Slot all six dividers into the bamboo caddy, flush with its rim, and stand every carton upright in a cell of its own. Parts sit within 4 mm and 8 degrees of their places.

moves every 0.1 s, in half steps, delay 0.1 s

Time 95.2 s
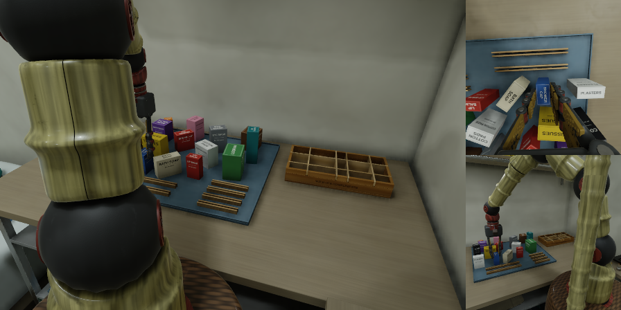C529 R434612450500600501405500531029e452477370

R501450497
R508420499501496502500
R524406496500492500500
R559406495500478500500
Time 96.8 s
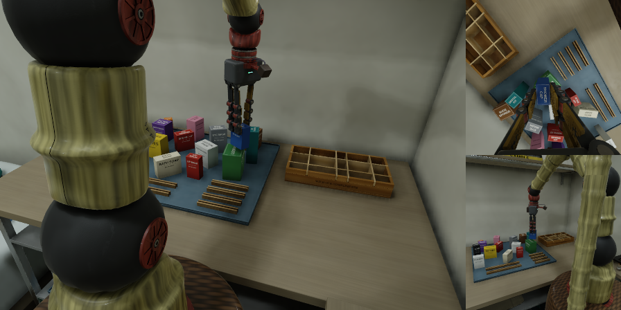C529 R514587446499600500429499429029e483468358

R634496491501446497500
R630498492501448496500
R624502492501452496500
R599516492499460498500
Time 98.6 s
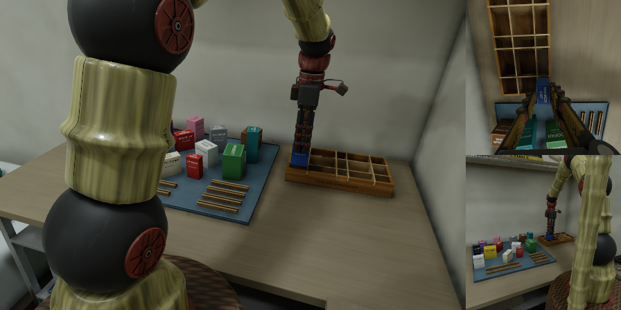C529 R551600443500600500473500404029e501478366

hold
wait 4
R499500498
R500506500
R500518500
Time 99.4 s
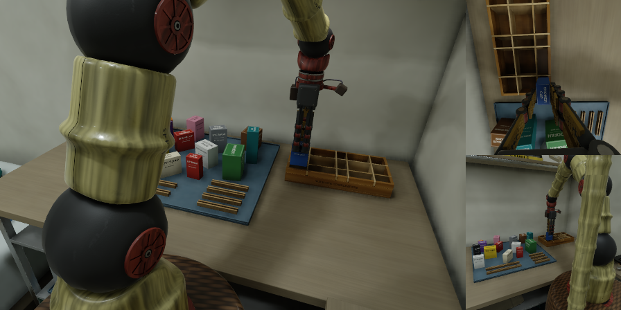C529 R551601444500600500473500404029e502479367

R499528498
R497536499
R497538499
R497532497
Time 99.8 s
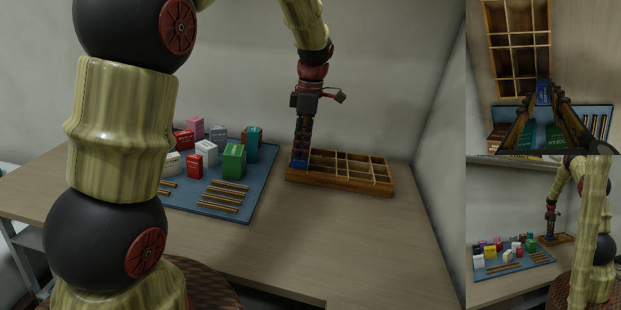C529 R551607444500600500473500404029e503482369

R497522497
R499508498
hold
R497496499
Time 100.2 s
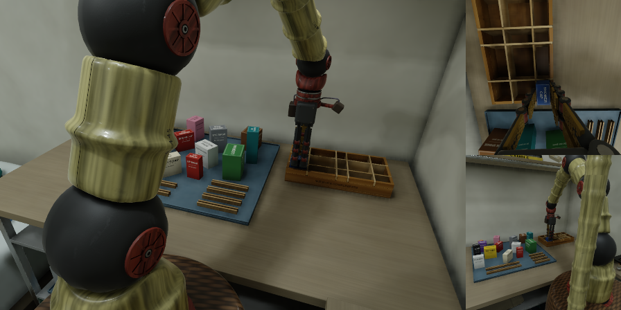C529 R551612444500600500473500404029e504483370

hold
hold
R499496498
hold
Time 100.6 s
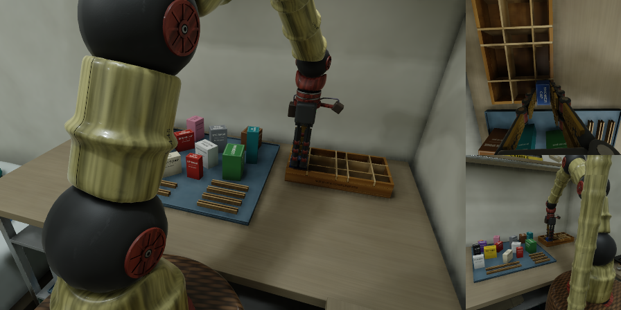C529 R551612444500600500473500404029e504483370

hold
R499496498
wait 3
R497496499500500500510
R497496499500500500504
hold
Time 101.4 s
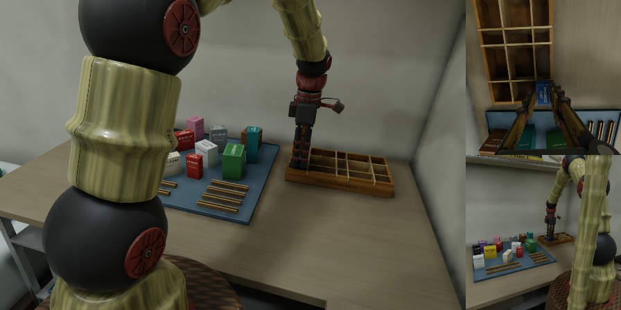C529 R551612444500600500473500404030e504483370

hold
hold
hold
hold
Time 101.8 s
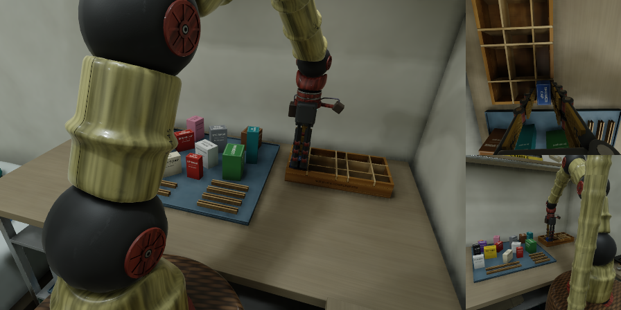C529 R551612444500600500473500404034e504483370

hold
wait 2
R496474499
R487448504
R456418521
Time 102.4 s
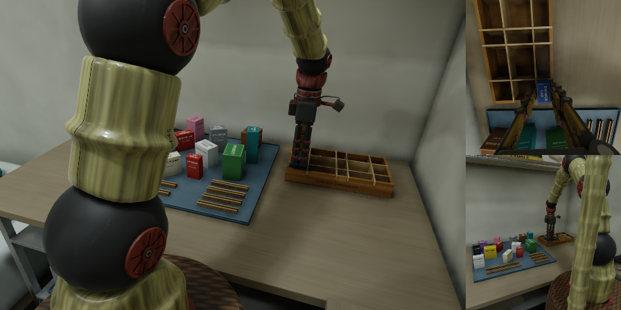C529 R550605445500600501473501404034e503481369

R424410536500504500521
R398424553
R383452560500504500500
R378478564500504500500
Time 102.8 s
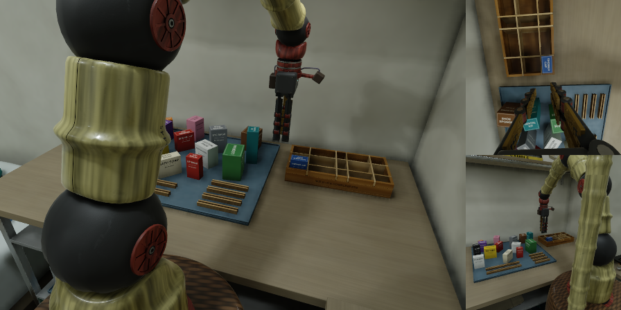C529 R531593454501600501471501404034e492476368

R378490564500506500500
R379498562501506502500
R379500562501504502500
R379500562501504502500
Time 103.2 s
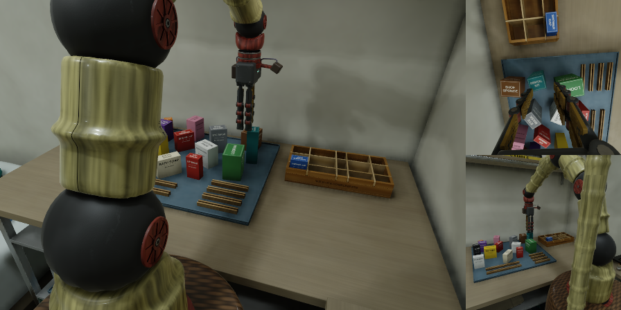C529 R506592468501600500467501406055e482478375

R377498562501504502500
R377498562501506502500
R380498564
R382500563501504502500
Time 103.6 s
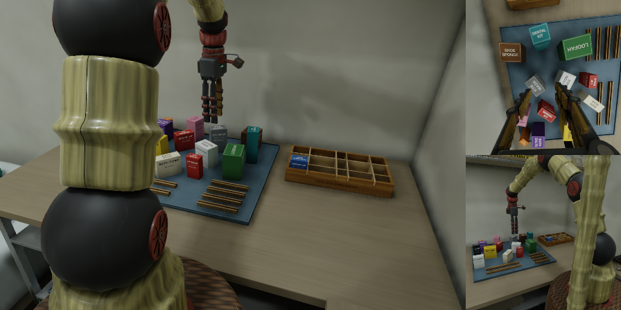C529 R480592481501600500464500407055e472483384

R382498563503504501500
R381498561503506501500
R383498560
R387502559501504502500
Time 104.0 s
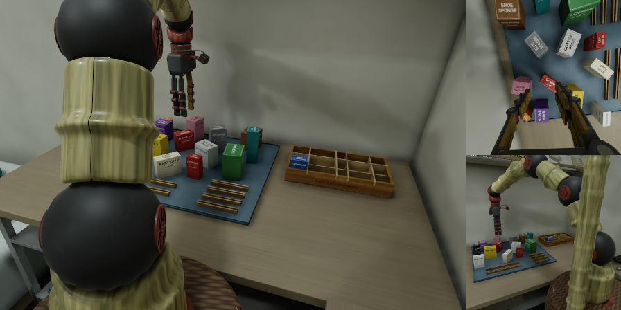C529 R455592495501600500461500408055e461492394

R396512556501504502500
R421530541503504501500
R449542525
R478536510
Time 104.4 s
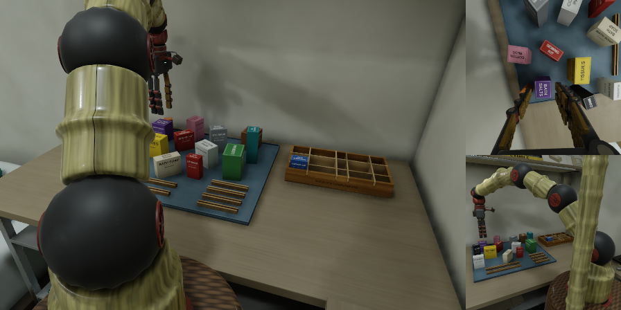C529 R436599505501600500458500409055e452503403

R496522501
R503508497
hold
hold
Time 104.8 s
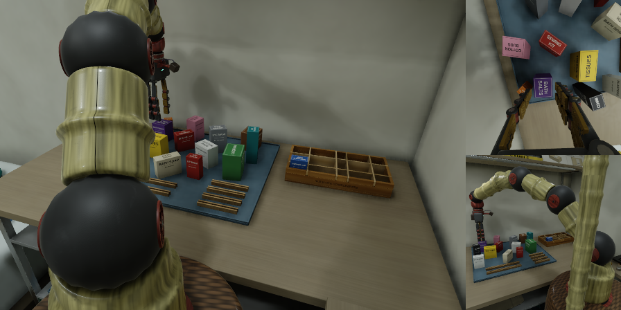C529 R436601505500600501458501409055e452504403

hold
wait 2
R506498498
hold
R503496497
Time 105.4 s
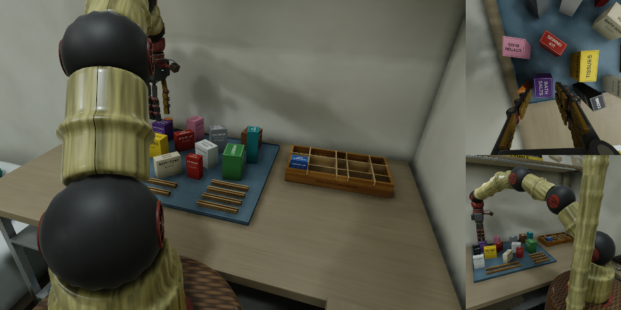C529 R437601505500600501458501409055e452505404

hold
hold
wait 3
R501504497
R503514497
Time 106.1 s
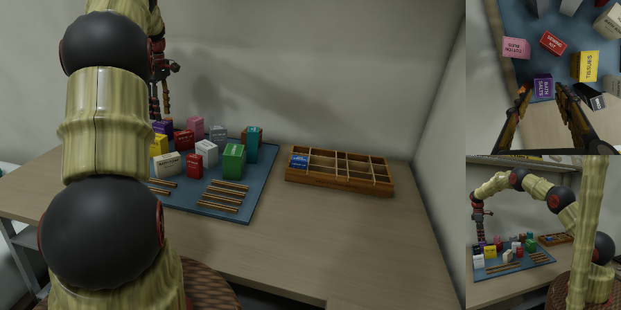C529 R437601505500600501458501409055e452505404

R503530497
R503538497
R501532496
R501518497
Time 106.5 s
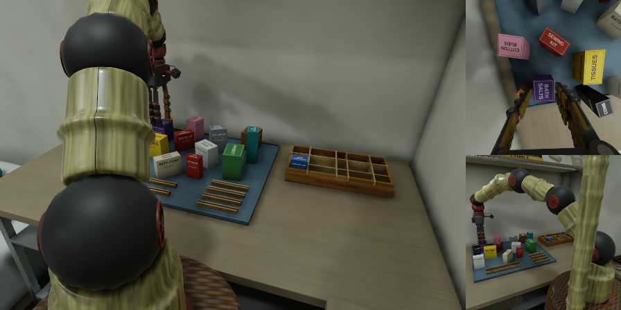C529 R437608505500600500458501409055e452507405

R501506497
hold
hold
R501496497500500500491
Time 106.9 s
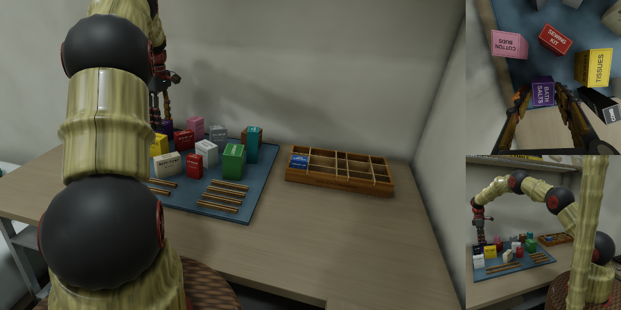C529 R437611505500600500458501409055e452508405

hold
hold
hold
hold
hold
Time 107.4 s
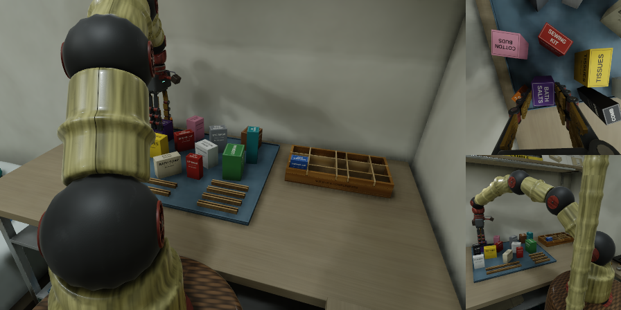C529 R437611505500600500458501409049e452508405

hold
R503496497501500502496
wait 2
R501496497
R501492497
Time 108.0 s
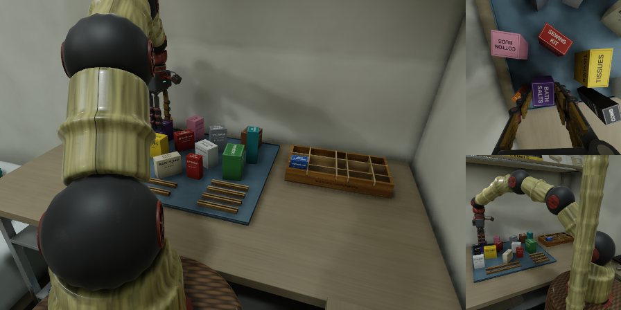C529 R437611505500600501458500409048e452508405

R501472497
R505444496500502500500
R520414491500508500500
R542398480500514500500
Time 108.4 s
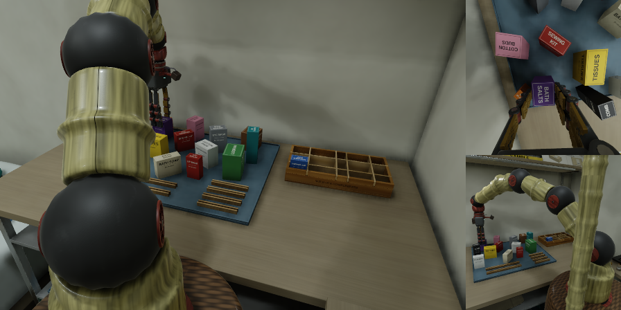C529 R437604505500600501457501410048e453503403

R577388466500526500500
R606394452500536500500
R625420445498542501500
R629450444498544501500
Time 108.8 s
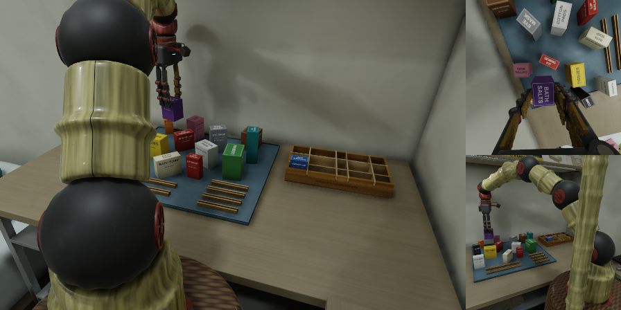C529 R454582497500600502440501420048e463488392

R629478446497544499500
R629492446497544499500
R628498442497544499500
R628498442499544498500
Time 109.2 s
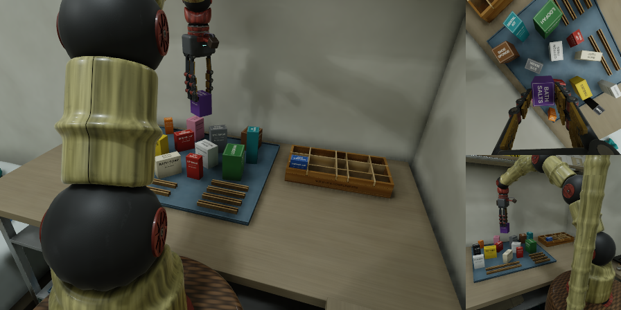C529 R484579485499600501415500447048e474481383

R629494444499542498500
R627496445499542498500
R627498445499544498500
R627498445499544498500
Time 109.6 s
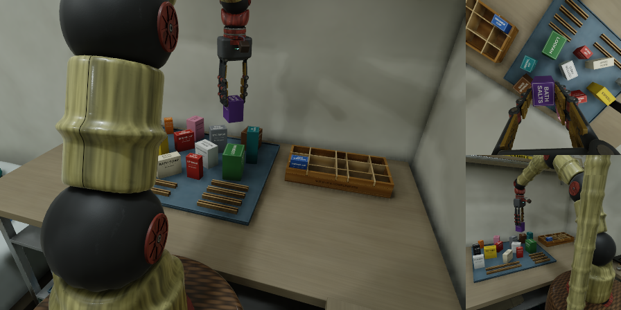C529 R508578475500600501404500472048e484477376

R627496445500544500500
R625496445500544500500
R623496446499542498500
R617500448499540498500
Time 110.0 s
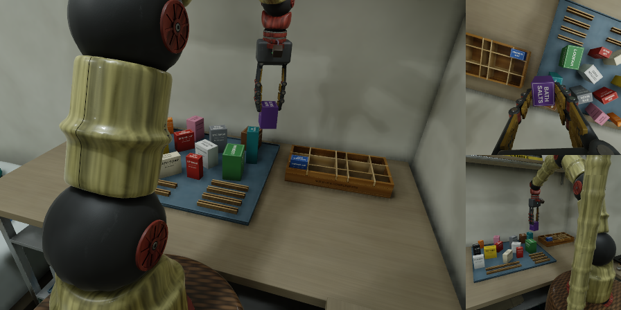C529 R535578464499600501400499504048e495477371

R597516457499534498500
R571534466499526498500
R538550481499514498500
R512554492499506498500
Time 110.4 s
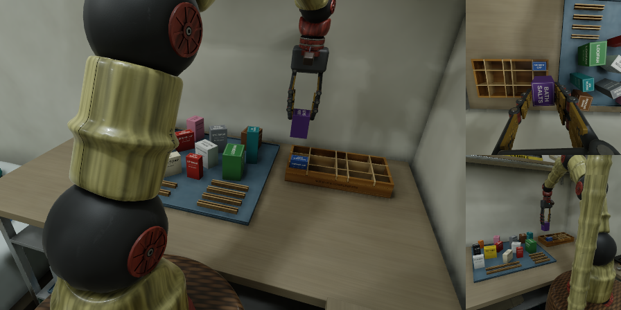C529 R554584456500600501403499526048e503480370

R499542496
R497522499
R497506499
hold
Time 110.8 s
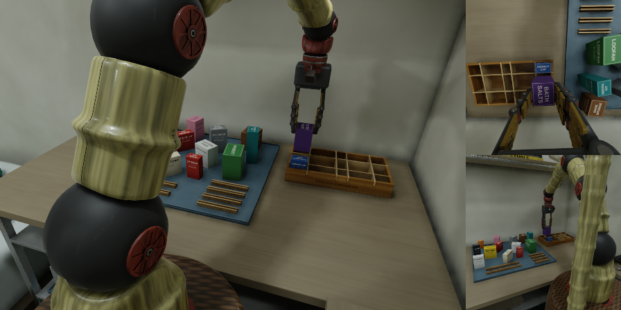C529 R555592455500600501404500527048e504482372

hold
R497494499
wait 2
R496496499
R493494498
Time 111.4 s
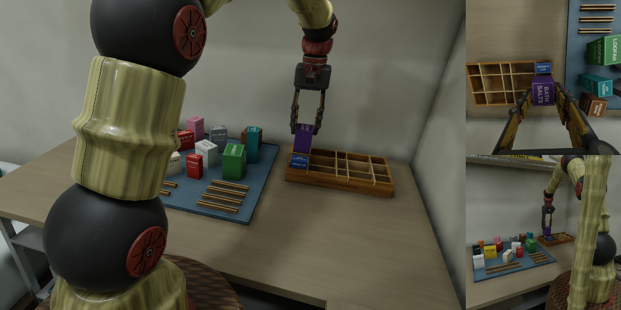C529 R555592455500600501404500527048e504482372

hold
hold
hold
hold
R497496499
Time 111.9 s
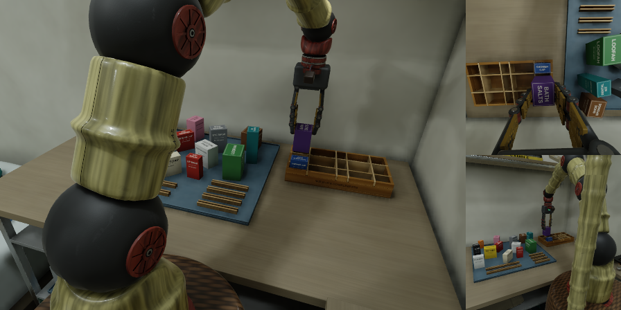C529 R554592455500600501404500527048e503482372

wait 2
R499500496
R499504496
R499518496
R497530499
